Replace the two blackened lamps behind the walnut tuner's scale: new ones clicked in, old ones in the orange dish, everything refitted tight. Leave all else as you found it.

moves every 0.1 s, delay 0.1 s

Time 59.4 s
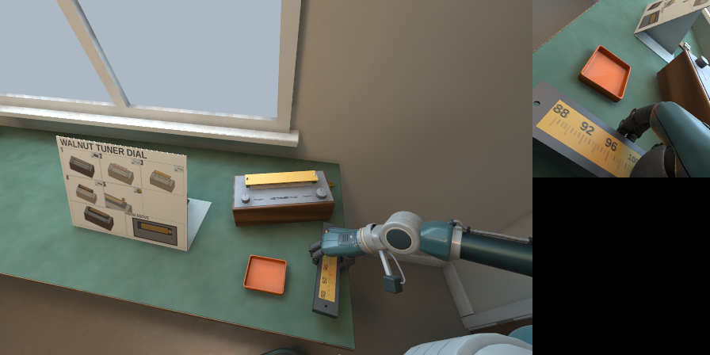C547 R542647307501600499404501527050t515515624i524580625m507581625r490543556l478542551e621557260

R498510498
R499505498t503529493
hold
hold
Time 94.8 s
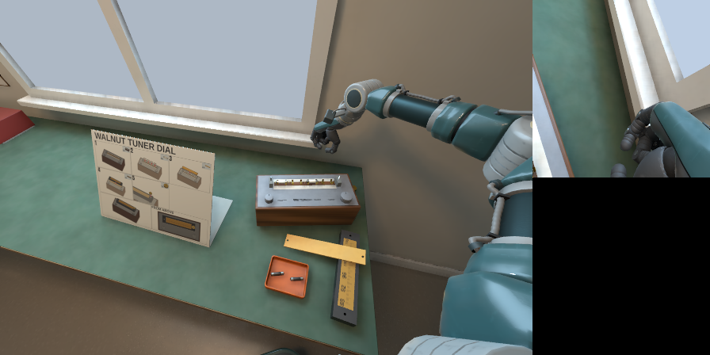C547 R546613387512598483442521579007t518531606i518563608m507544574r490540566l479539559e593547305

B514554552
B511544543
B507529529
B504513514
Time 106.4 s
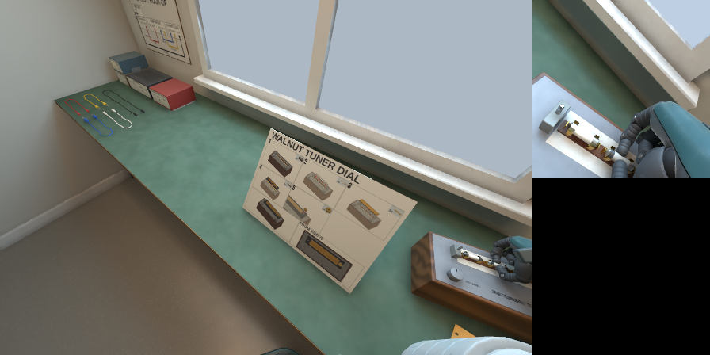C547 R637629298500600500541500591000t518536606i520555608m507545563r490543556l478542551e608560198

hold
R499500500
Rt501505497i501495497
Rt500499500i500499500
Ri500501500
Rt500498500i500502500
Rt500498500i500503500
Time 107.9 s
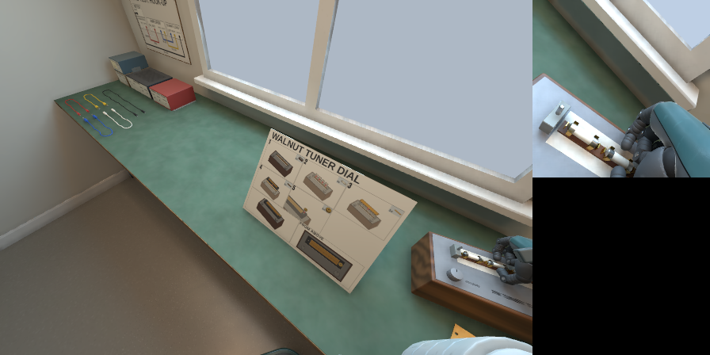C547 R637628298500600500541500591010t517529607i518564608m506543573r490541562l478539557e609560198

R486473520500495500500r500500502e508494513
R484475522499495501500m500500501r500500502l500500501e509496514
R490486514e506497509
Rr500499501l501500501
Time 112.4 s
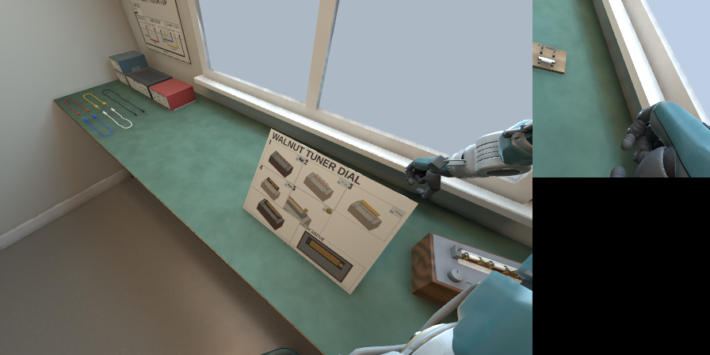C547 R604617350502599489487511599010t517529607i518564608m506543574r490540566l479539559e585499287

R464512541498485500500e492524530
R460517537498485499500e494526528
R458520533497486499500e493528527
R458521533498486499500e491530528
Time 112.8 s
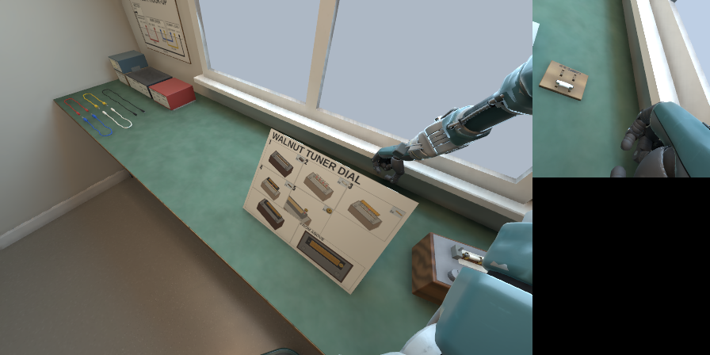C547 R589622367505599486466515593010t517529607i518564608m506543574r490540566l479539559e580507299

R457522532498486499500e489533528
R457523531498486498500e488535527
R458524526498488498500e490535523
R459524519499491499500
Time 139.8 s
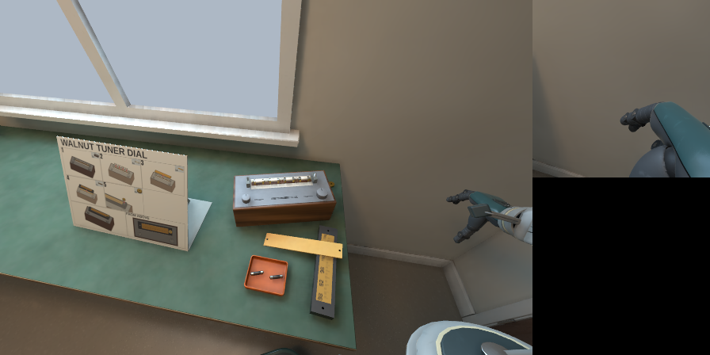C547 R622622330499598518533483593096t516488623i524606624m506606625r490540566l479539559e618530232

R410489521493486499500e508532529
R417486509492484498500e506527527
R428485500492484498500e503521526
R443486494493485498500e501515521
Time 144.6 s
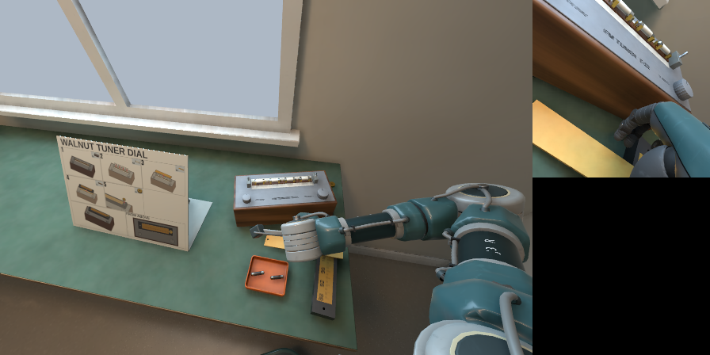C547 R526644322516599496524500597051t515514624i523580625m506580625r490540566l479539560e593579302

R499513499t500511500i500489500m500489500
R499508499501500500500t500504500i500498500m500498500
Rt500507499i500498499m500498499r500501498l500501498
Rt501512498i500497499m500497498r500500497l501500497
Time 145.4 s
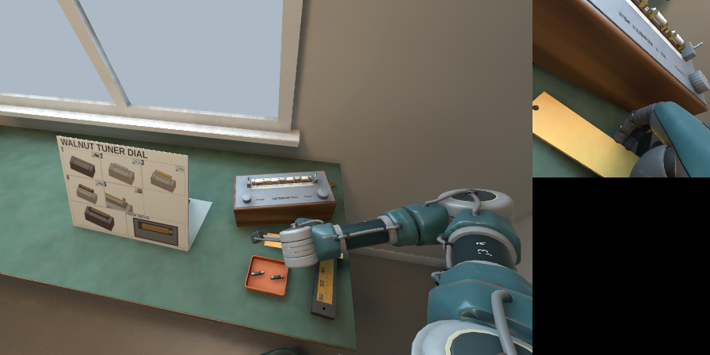C547 R526650322516599496524500597040t515520624i524575625m507575625r490540562l479539556e593582302

R500499499r500500497l500500498
R500497499
R499490499r500501497l500501498
R498481499e502491502
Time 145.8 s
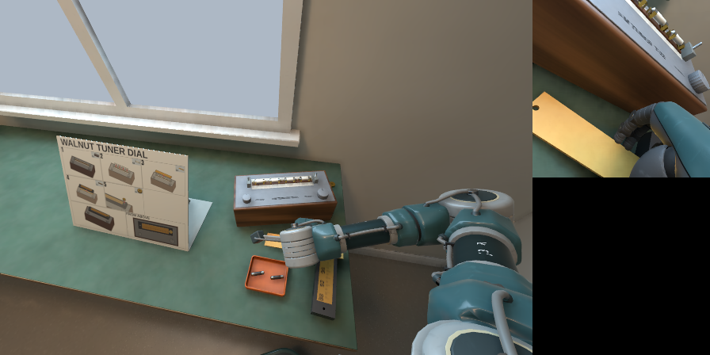C547 R526649322516599496524500597040t515520624i523575625m507575625r491540559l479540554e593581302

R497470502500498500500e504484503
R496460505500497501500r499501499l500501499e507479502
R494452507500495502500e509477500
R494449508500495503500e509476499
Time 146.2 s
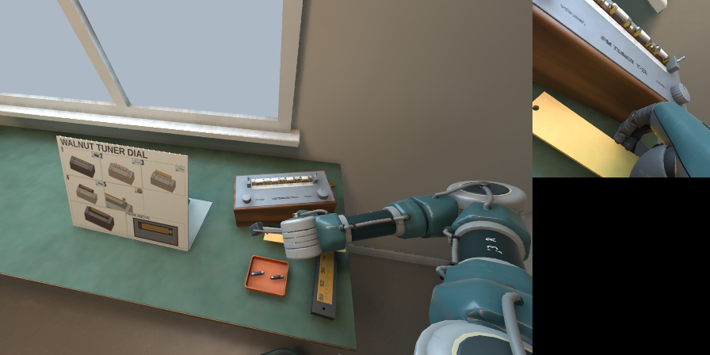C547 R525639323516599496522500598040t515520624i523575625m507575625r490541557l479541552e594576303

R493448509500494503500r500501499e508475499
R493447509501494503500e506476499
R493447509501494503500e505475499
R493448509500494503500
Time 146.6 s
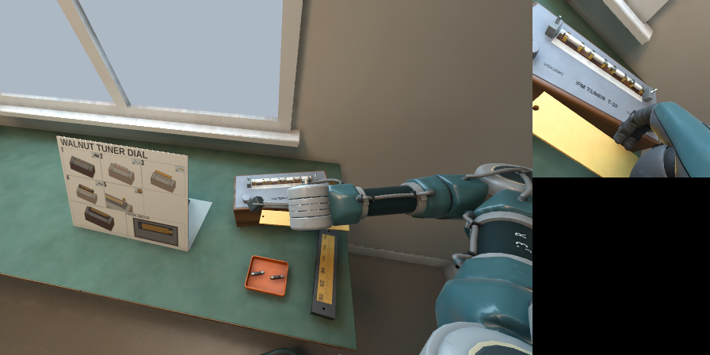C547 R523618327512599498514500599040t515520624i523575625m507575625r490542556l478542551e596567303

R493453512500495503500
R492464517500495503500
R491483525500494503500
R490504535500494503500
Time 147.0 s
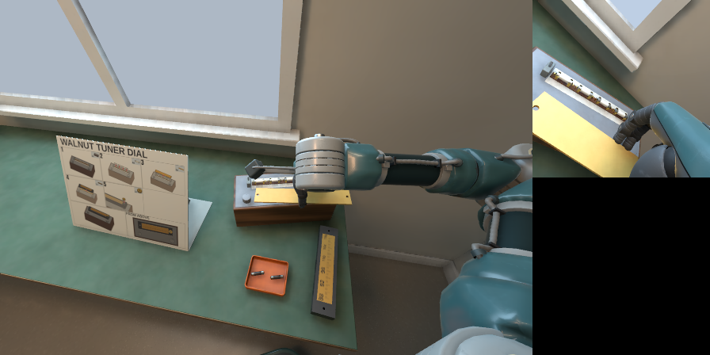C547 R520600333508600499507501600040t515520624i523575625m507575625r490542556l478542551e597559303

R490520541501494503500
R489526544501495503500
R489526544501495503500
R489526544501494503500e490510507
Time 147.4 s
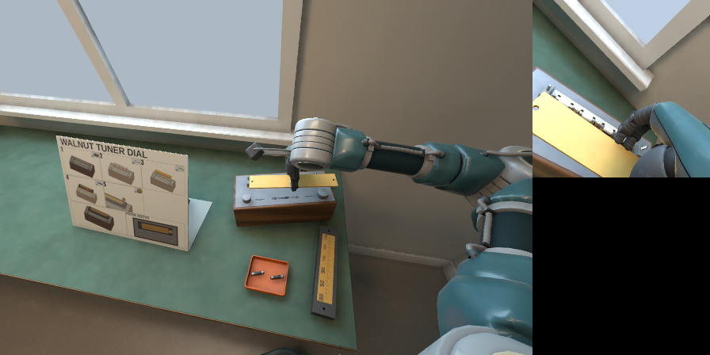C547 R516604348504600499499501600040t515520624i523575625m507575625r490542556l478542551e595562305

R491523539502495502500e492508506
R493518530502496502500e493506505
R495512518e496504503
R497505507501499501500
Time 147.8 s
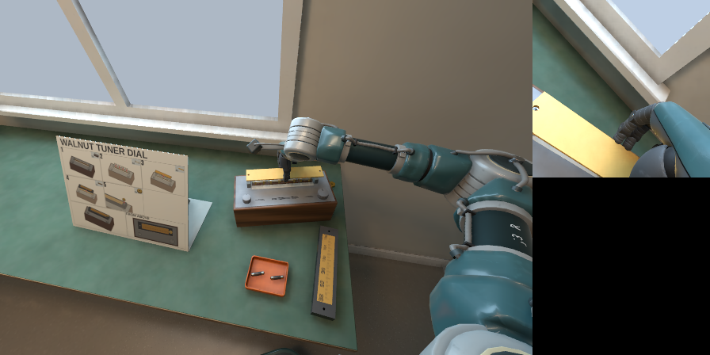C547 R512614364501600500492500600040t515520624i523575625m507575625r490542556l478542551e592565307

hold
R500500498
R500500499
R500501499
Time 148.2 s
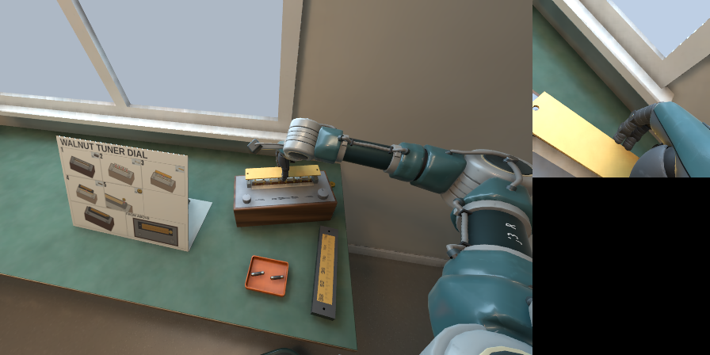C547 R512615366500600500491500600040t515520624i523575625m507575625r490542556l478542551e591565308

R499504500499500499500
R499508500
R499509499499500499500
R499508499
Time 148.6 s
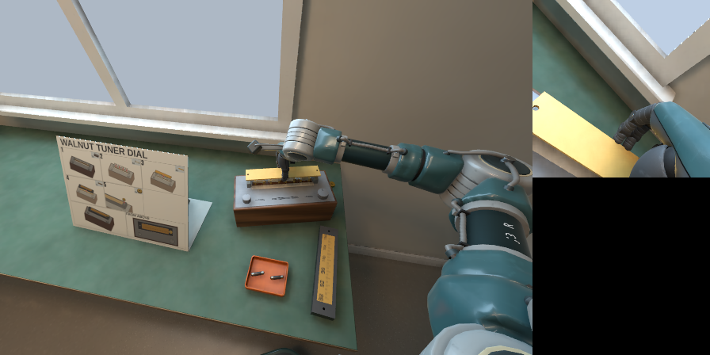C547 R512617367501600499491501600040t515520624i523575625m507575625r490542556l478542551e590566308

R499507499
R499507499
R499508499
R499507499t502511498m499495499r500501500
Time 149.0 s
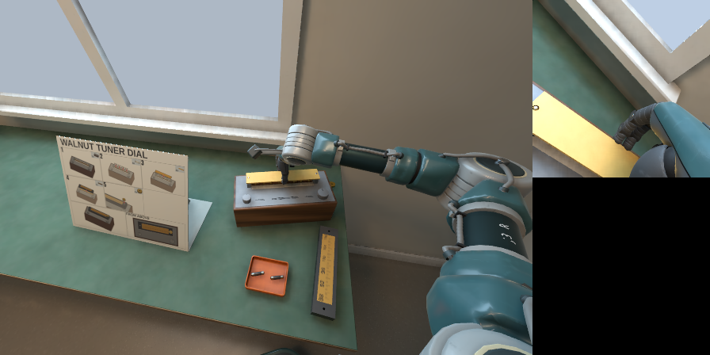C547 R512620367501600499491501600040t515520624i523575625m507575625r490542556l478542551e590567308

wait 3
R500501499t501506500i500497500m500498500
Rt499500500i500499500m501500500
Rt500499500i500501500m500501500
Rt500499500i500502500m500502500
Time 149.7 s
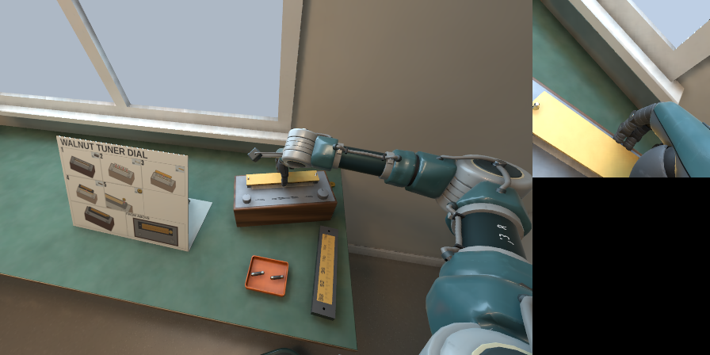C547 R512622367501600499491501600041t515519624i523575625m506575625r490543556l478542551e590568308

R499500498t500498500i500503500m499502500
Rt500497500i500503500m500503500
Rt500497500i500502500
Rt500497500r500500503l500499504
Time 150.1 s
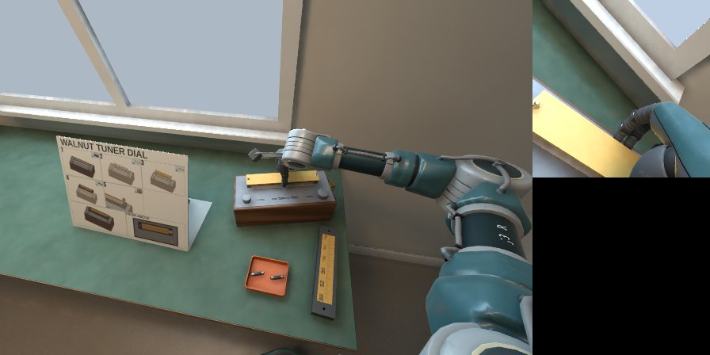C547 R512623367501600499491501600046t515517624i523578625m506578625r490543556l478542551e590568308

Ri500501500m500501500r500498506l500499503
Rr500499503l501498506
R499496499r500498505
R499491499r500499505l500499504
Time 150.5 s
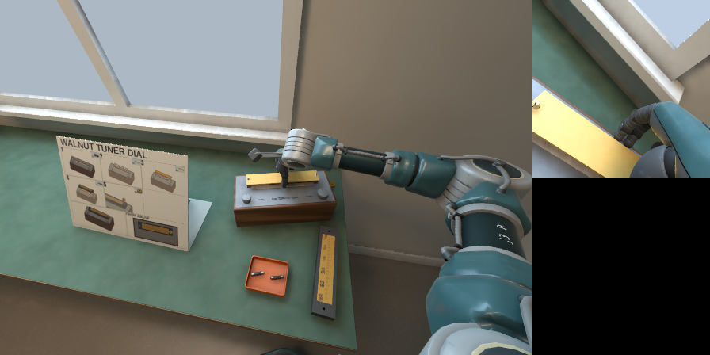C547 R512623367501600499491501600050t515514624i523579625m506579625r490542561l478540555e590568308

R501485495500498500500t500495500i500506500m500506500l500500502
R505481488500494500500t500492500i500508500m500508500
R510480479500489500500
R514482470500485500500
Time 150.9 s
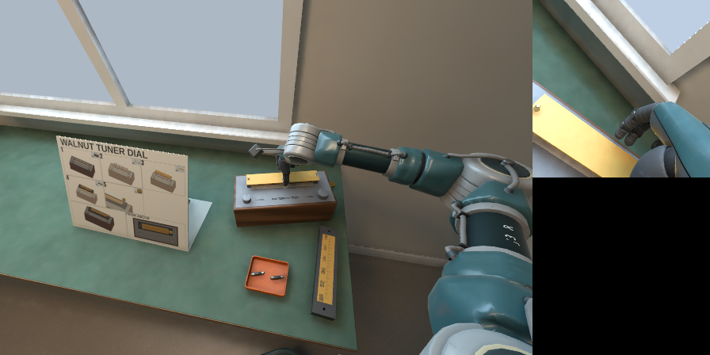C547 R513618365501600499488501599059t515510624i523584625m506584625r490541565l479539559e592566307

R516485464500482500500
R517489463500480500500
R516497464500480500500
R516507465500480500500
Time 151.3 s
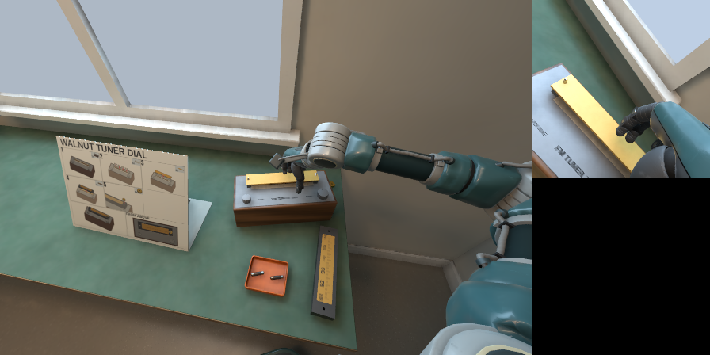C547 R519612352501600500465501594066t515506624i523587625m506587625r490541566l479539559e603562296

R515516466499481501500
R515521467499481501500
R515523467500480500500
R515523467500480500500
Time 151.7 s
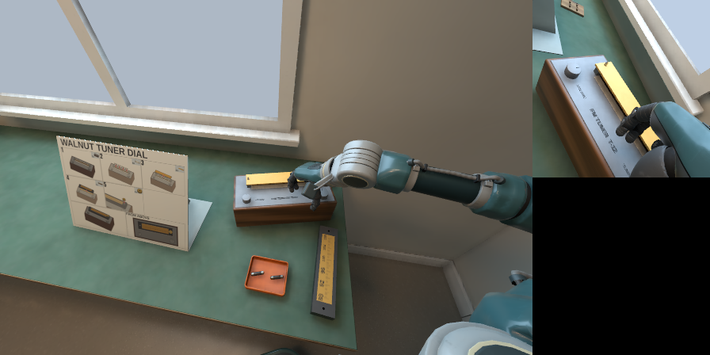C547 R525617339501600500441501581066t515506624i523587625m506587625r490541566l479539559e613560282

R515523467500481500500
R515523467500481500500
R515523467500480500500
R516523467500480500500
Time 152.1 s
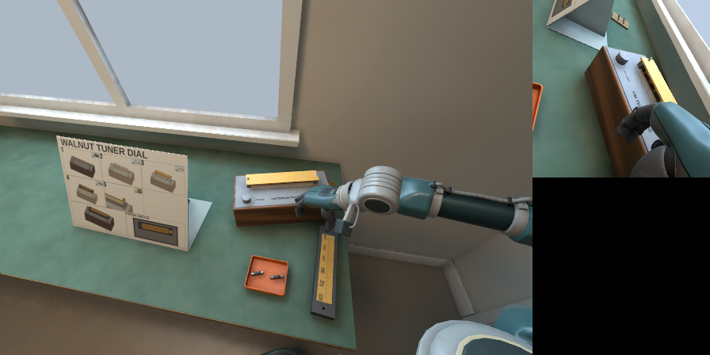C547 R532626326501600500421500562066t515506624i523587625m506587625r490541566l479539559e618556270

R515523467499480500500
R515523467500480500500
R513520471500482500500
R510516477500486500500
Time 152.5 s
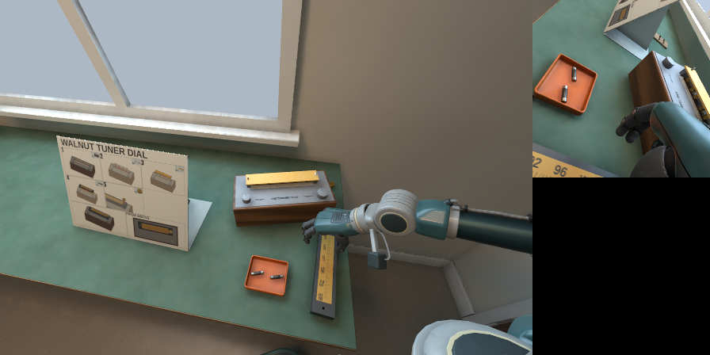C547 R538635314500600500407500538066t515506624i523587625m506587625r490541566l479539559e620552262

R506510485500491500500e502500494
hold
hold
hold
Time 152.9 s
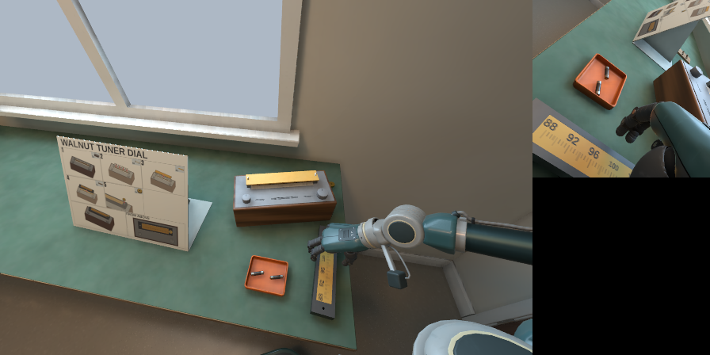C547 R541640307500600501403500524066t515506624i523587625m506587625r490541566l479539559e621552260

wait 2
R498508498
R498517498
R498523498
R499521499t500504500i500496500m500497500
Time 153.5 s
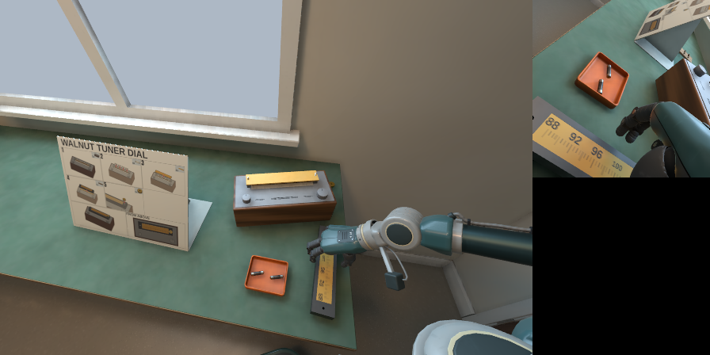C547 R541643307500600500403500524066t515506624i523587625m506587625r490541566l479539559e620553262

R498518498t500510500i500491500m500492500
R499513499t500503500i500499500m500499500
R498507499t501509499i500496500m500496499r500500499
Rt501518498i500492500m500493499r500500497l500500498
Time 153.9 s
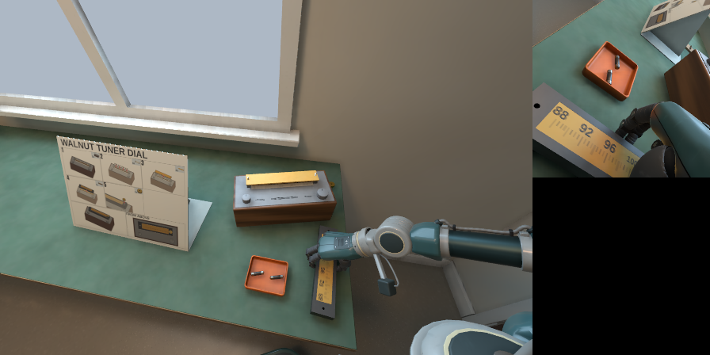C547 R541651307500600500403500524055t515512624i523582625m506582625r490541566l479539559e619555265

Rt502528495i499486499m500486498l501500497
Rt502527494i499486498m500487497r500500497
Rt502529494i499484498m500485497r500500497l501501498
Rl501500498
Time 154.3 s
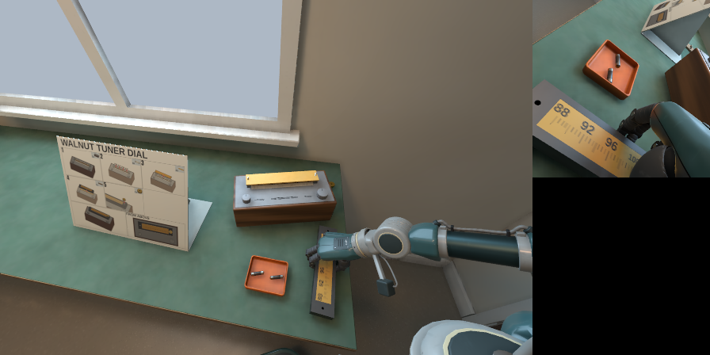C547 R541651307500600500403500525051t515515624i524581625m506581625r490540563l479539557e619556266

Rr500500497l500500498
R499498499t502529493l500500498
R499494499r500501497l500500498
R499483499500501500500
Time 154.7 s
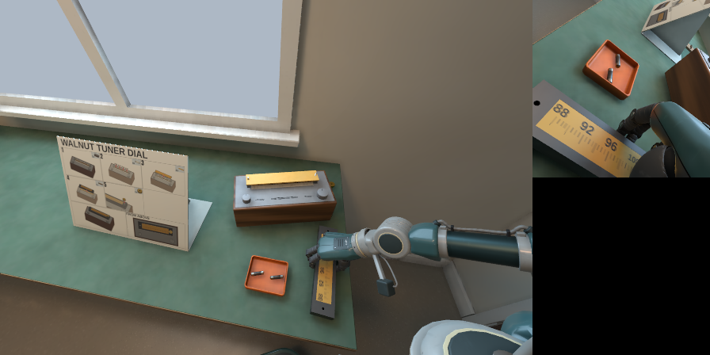C547 R541651307500600500403500525050t515515624i524580626m506580625r490540559l479540554e619555265

R499472500500502500500l500501498
R500459502500504500500r499501498
R501450505500507500500
R502444506500508500500
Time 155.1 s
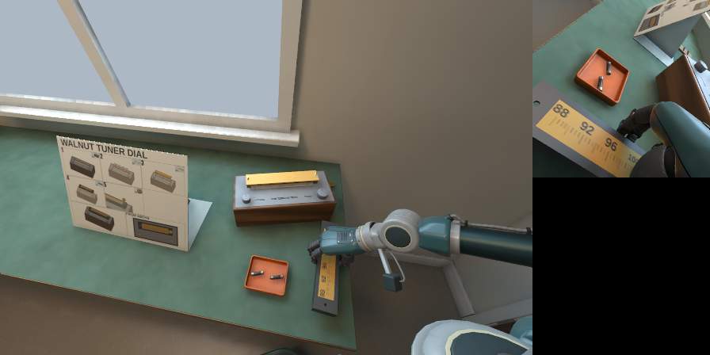C547 R541641307500600500404500527050t515515624i524580626m507581625r490541557l479541552e621552260

R502443506500508500500t503529493r500501499l500501499e503492471
R503443506499509500500e503495472
R503443507500509501500
R502444506500508500500
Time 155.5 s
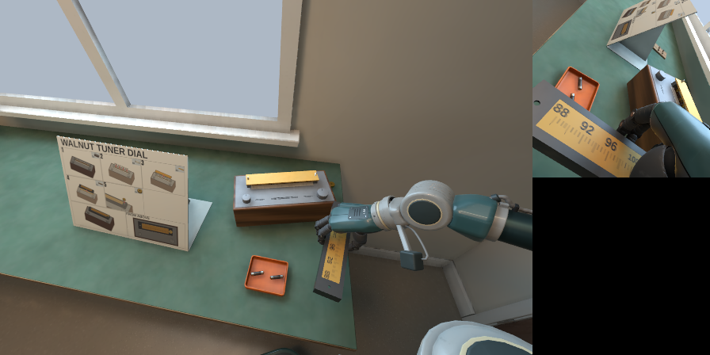C547 R543619311500600500408500538050t515515624i524580626m507581625r490543556l478542551e622548249

R501445507500508500500
R498451511499510500500
R492461518499512500500
R482480530500515500500
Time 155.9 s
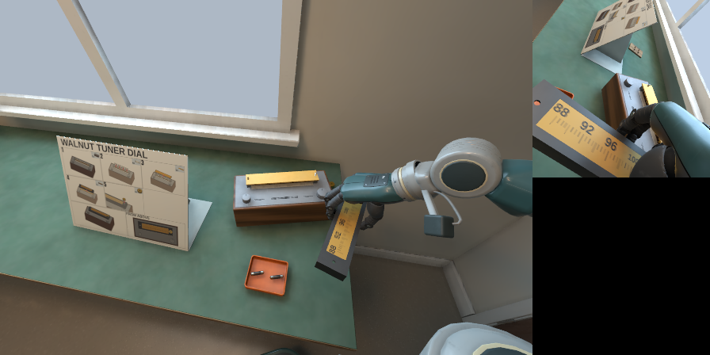C547 R544597314500600500413500550050t515515624i524580626m507580625r490543555l478542551e622547245

R473496540500517500500
R467506545500519500500
R465508546500520500500
R465509545501520500500
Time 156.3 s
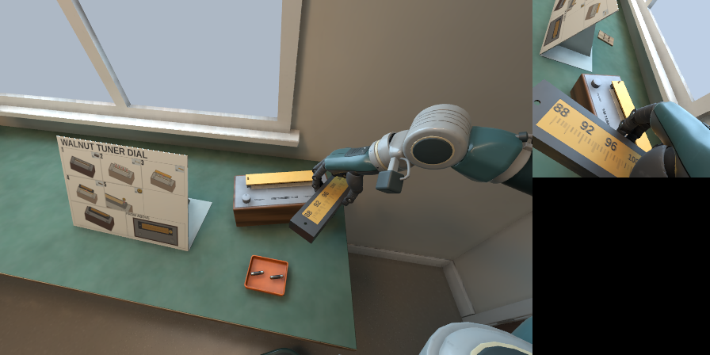C547 R535593328500600499427500568050t515515624i524580626m507580625r490543555l478542551e619552265

R466508545501520500500e472517559
R468509544501520499500e469515554
R470512542501520499500
R476519536501520500500
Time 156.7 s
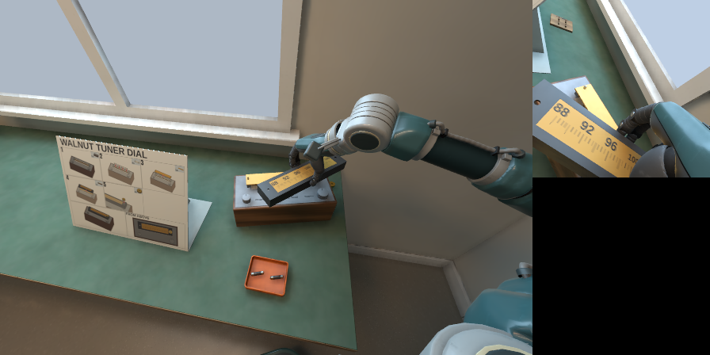C547 R522596346500600499448500585050t515515624i524580626m507581625r490543555l478542551e608559289

R483525531501520500500
R488529527501520499500
R489530524500519499500
R491525520500516499500
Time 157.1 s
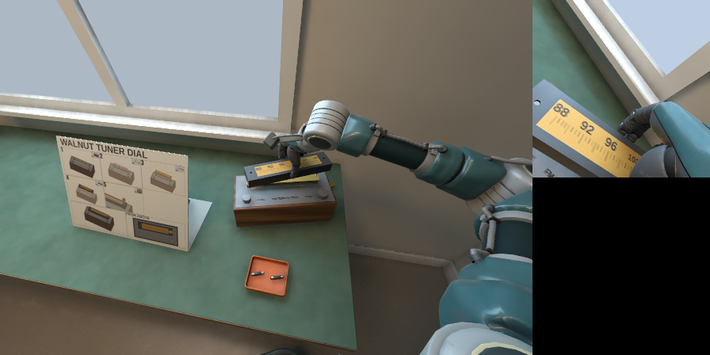C547 R514605360499600499474500597050t515515624i524580626m507581625r490543555l478542551e597566302

R494519514501512499500
R497509507501507500500
hold
hold
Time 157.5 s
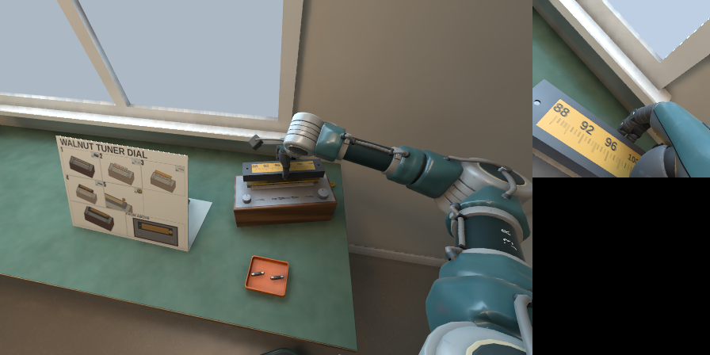C547 R512613366500600500491500600050t515515624i524580626m507580625r490543555l478542551e590570307

hold
hold
R499504498501500499500
R499509498500499498500
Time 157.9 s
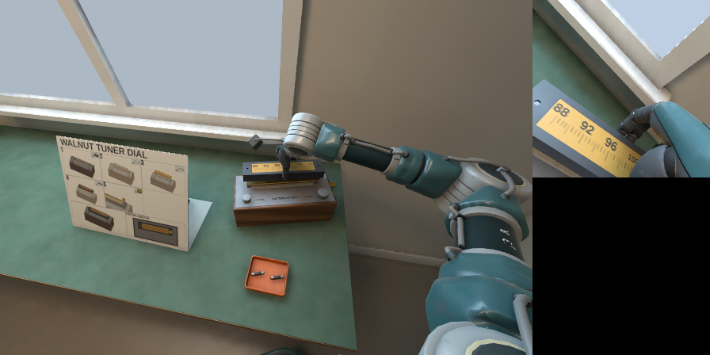C547 R512613367500600500492500600050t515515624i524580626m507580625r490543555l478542551e590570307

R499514498
R499514499500500499500
R499513498
R499510498
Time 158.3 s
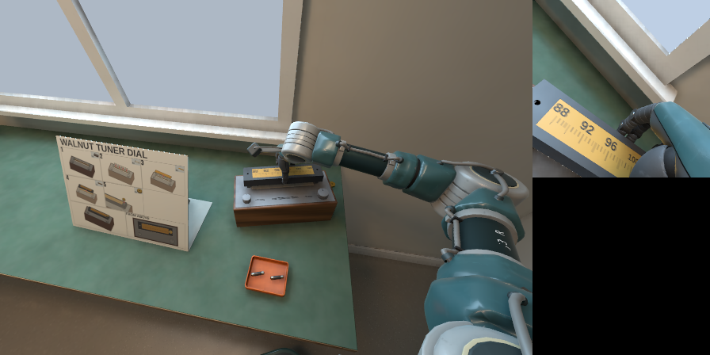C547 R512619366501600499491501600050t515515624i524580626m507580625r490543555l478542551e590572307

R500508499
R500507499
R500507499
R499506499
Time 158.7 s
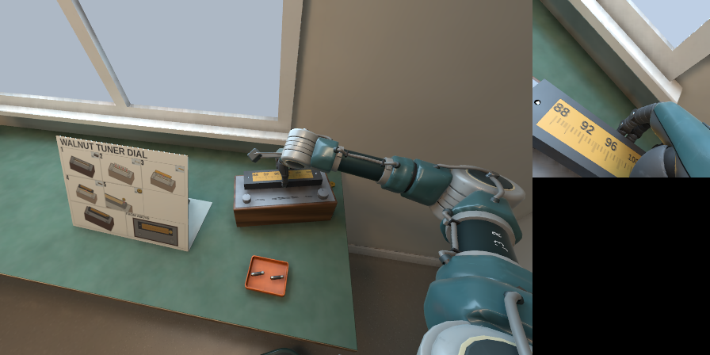C547 R512622366501600500491501600050t515515624i524580626m507580625r490543555l478542551e590574307

R499503499
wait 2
R499500499t501515498i499492499m500493499
Rt499500500i500499500m500499500
Rt500499500i500501500m500501500
Rt500499500i500502500m500502500
Rt500499500i500502500m500502500
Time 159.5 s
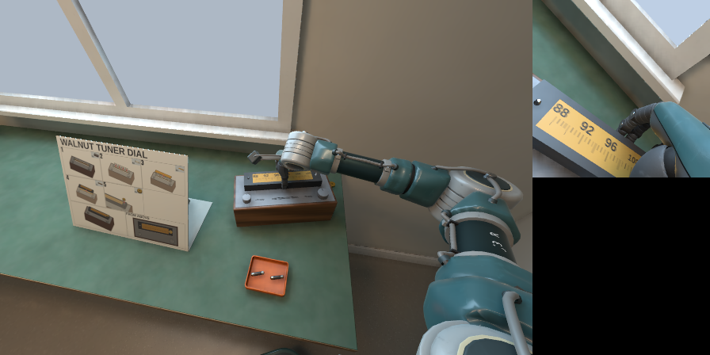C547 R512624366502600500491500600054t515513624i524582626m507582625r490543555l478542551e589574307

Rt500498500i500503500m500503500
Rt500492500i500506500m500506500r500500503l500499503
Rt500494500i500503500m500504500r500499504
Rt500497500m500501500r500498507l501498506
Rr500499504l501499503
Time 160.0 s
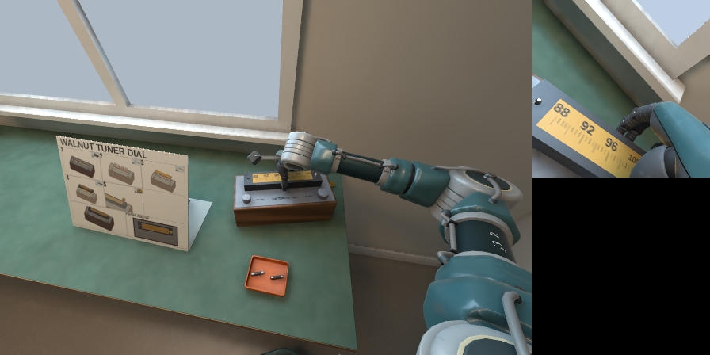C547 R512624366502600500491501600066t515506625i524587626m507587625r490542559l478541553e589574307

R500497498
R500492498r500500502l500500502
R503485500500498500500t500505500i500495500m500495500r500499504l500499504
R509478503500496500500t500511500i500489500m500489500
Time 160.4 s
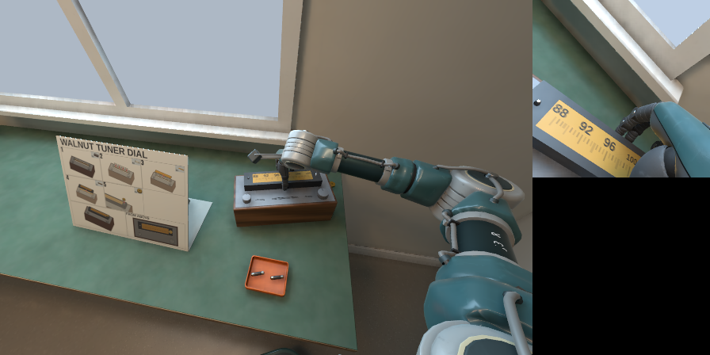C547 R512622366501600500491501600064t515507625i524586626m507586625r490541563l478540557e590574307

R522477508500492500500t500511500i500488500m500488500e519483488
R535479513500487500500t500511500i500490500m500493500
R545485516500483500500t500503500m500495500
R549491518500482501500t500503500m500497500
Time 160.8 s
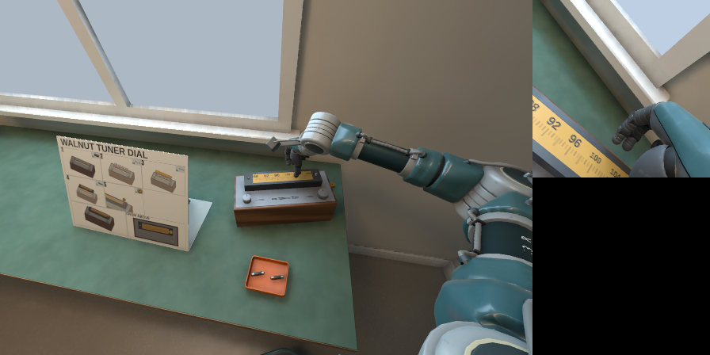C547 R523614370502600499478501597039t515520625i524573626m507574625r490540566l478539560e596568303

R550496519501482501500i500498499
R550498519501482501500t501511498i499494499m499494499r500500498l501501498
R547504517501481500500t500503500i500499500m500498500r500501500l501500500
R542514515500481500500t500499500i500502500m500501500r500500501
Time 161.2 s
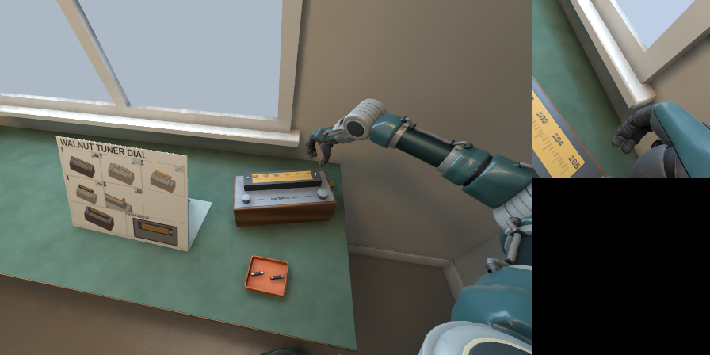C547 R542613378500600500454500589028t516526624i523568625m506569625r490540565l479539559e605565293

R534528512500481500500r500500501l500500501
R526540510500482500500i500502500
R521547508501482500500
R520549507501482500500e488518511
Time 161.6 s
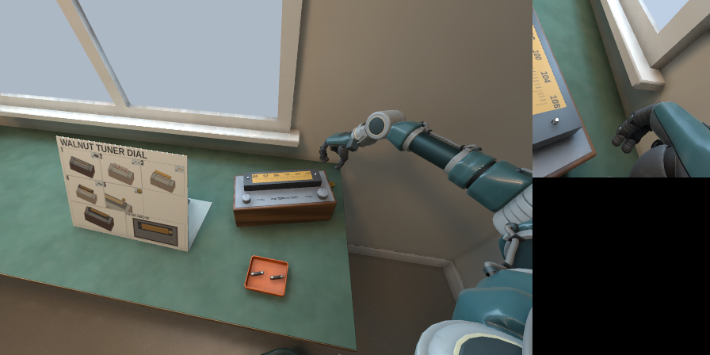C547 R555625384500600499433500574034t515522624i524571625m506572625r490540566l479539560e605567292

R518543505501483500500
R514533504501487499500
R508520502500492499500
R503508500500496500500
